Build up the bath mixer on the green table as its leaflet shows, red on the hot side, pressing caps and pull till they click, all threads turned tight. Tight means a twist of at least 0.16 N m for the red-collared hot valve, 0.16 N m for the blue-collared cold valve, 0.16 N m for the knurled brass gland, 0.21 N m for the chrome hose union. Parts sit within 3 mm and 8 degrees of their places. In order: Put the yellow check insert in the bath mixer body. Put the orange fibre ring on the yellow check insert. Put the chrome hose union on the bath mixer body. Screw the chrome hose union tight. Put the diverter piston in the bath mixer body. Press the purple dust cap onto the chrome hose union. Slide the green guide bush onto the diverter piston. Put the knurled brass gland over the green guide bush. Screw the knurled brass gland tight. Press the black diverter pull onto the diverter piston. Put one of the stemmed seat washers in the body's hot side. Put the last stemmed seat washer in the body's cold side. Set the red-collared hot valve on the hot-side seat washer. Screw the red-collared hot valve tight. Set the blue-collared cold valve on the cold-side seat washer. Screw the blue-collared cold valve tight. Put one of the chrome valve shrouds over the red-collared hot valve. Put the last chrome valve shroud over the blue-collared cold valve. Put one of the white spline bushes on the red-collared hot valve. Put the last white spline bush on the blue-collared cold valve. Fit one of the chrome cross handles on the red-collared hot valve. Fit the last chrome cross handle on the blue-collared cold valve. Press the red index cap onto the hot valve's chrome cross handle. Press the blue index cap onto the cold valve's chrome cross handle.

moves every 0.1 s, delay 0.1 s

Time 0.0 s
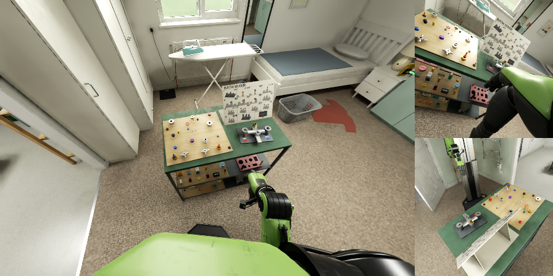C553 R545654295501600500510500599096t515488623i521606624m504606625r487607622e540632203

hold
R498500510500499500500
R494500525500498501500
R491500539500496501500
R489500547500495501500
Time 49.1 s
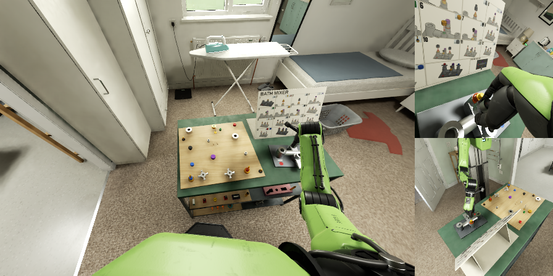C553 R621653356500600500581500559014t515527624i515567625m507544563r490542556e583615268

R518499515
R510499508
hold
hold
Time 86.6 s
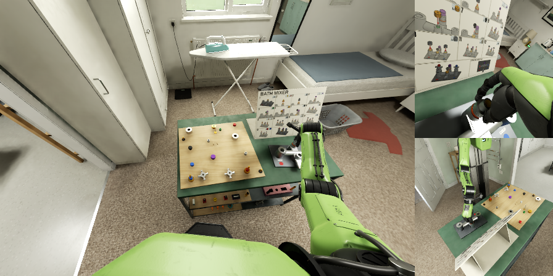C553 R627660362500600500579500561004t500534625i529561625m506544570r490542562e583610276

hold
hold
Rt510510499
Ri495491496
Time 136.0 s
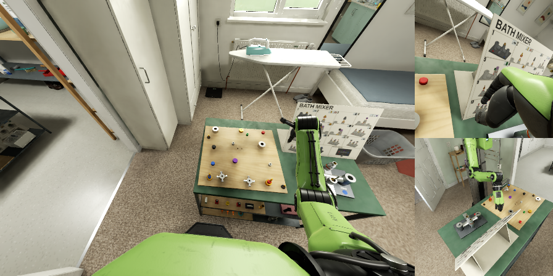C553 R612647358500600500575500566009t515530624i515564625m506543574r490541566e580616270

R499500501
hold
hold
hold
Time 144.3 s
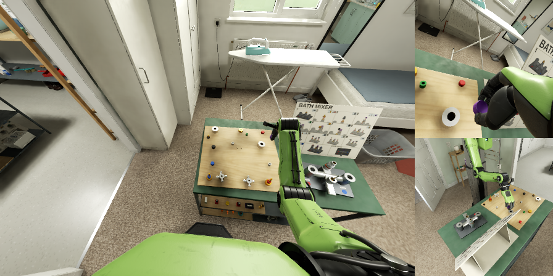C553 R593653367500600500554500584020t515528624i523563625m506561625r490543556e569619274

B500500466
R501500499 B500500448
R502500499 B500500436
B500500430
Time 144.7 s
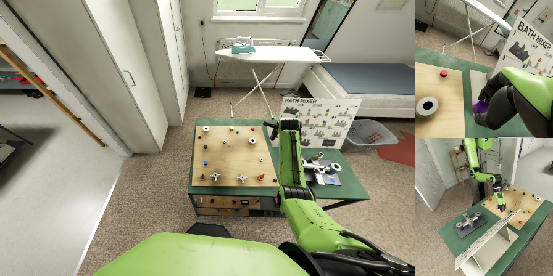C553 R593653367500600500554500584020t515527624i523563625m506561625r490543556e568619276

Rt501517495i499492497m500492496 B500500431
B500500436
Rt501518495 B500500447
Ri499491498m499491497 B500500462
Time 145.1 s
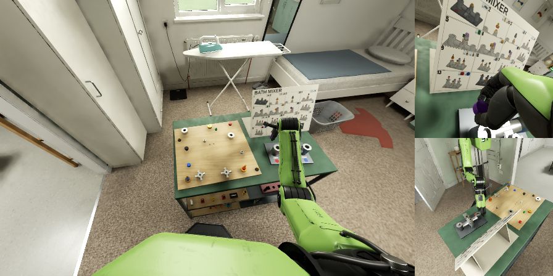C553 R593653367500600500554500584020t515527624i524563625m507562625r490543556e568619276

R499500500t502518495 B500500481
hold
R498500501
hold
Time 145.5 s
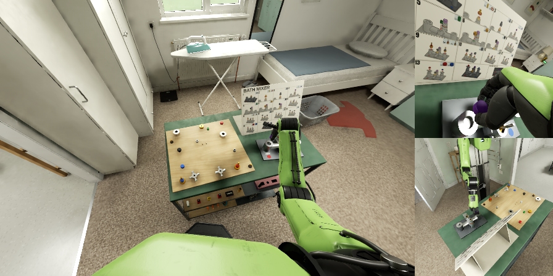C553 R593653367500600500554500584020t515528624i524563625m506561625r490543556e569619274

hold
hold
R512496505500503500500
R525492511500506500500
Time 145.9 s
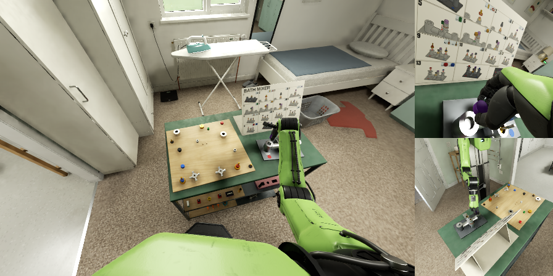C553 R593653367500600500554500584020t515528624i524563625m506561625r490543556e569619274

R535489516500508500500
R537490516500508500500
R531496513500506500500t502519494i498490497m500490496
R522502508t503521493i498489496m500489495
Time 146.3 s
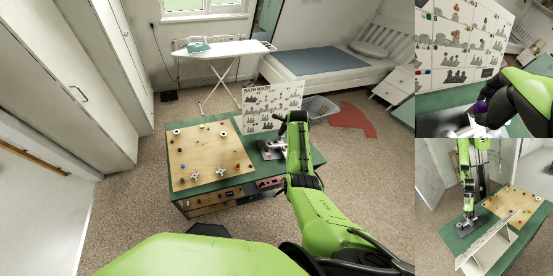C553 R607650373500600500563500578020t515528624i524563625m506561625r490543556e574611281

R511503503t503522493
hold
Rt501515496i498493498m500493497
R500500499500501500500
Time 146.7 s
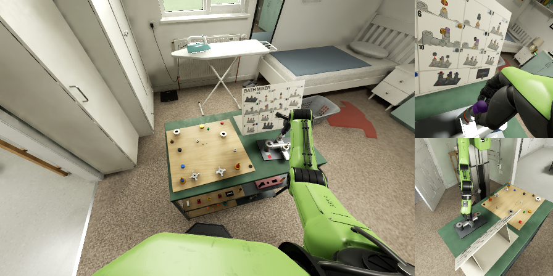C553 R611651375500600500564500577019t515528624i524563625m506561625r490543556e576608285

hold
hold
R501502500
R502504501
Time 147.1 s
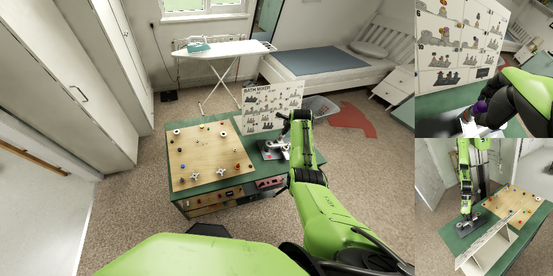C553 R611651374500600500565500576020t515527624i523563625m506561625r490543556e576608284

R502506501
R500506500
R499508500500499500500
R499509500
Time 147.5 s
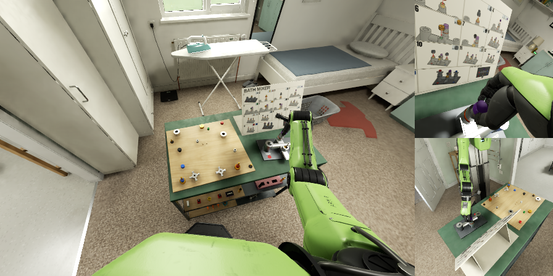C553 R612653375500600500565500576020t515527624i523563625m506561625r490543556e576607285

R500510500
R500509500500499500500
R500510499t501517495i499492497
R500512499t501519494i499491497m500492496
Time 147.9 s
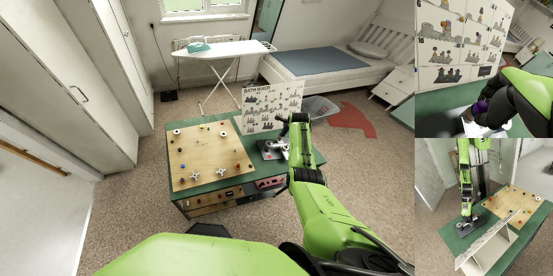C553 R612655375500600500564500577020t515527624i523563625m506561625r490543556e576607286

R500513499t502521493i499490497m500490496
R500511499t502523493
R500507499499500500500
R500504499m499491497
